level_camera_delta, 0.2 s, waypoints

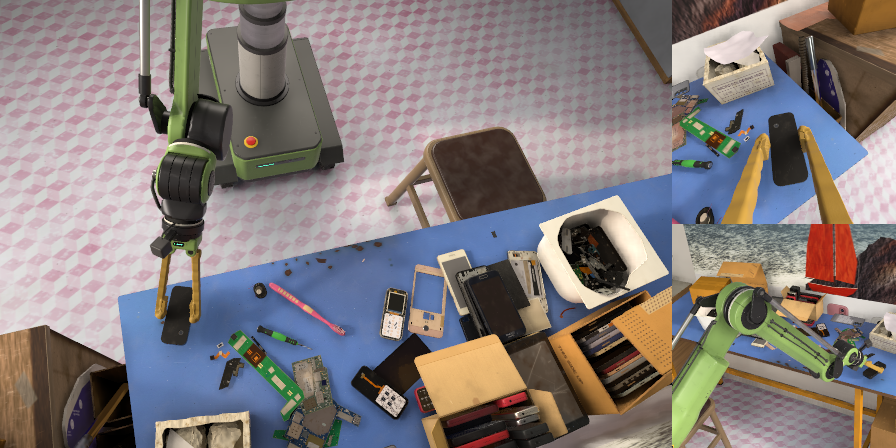R -167 924 207, -7 71 -70, -100 0 10, 44. Camera 983, 12 91 39, 99 -13 0

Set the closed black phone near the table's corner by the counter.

R489522500500501501495
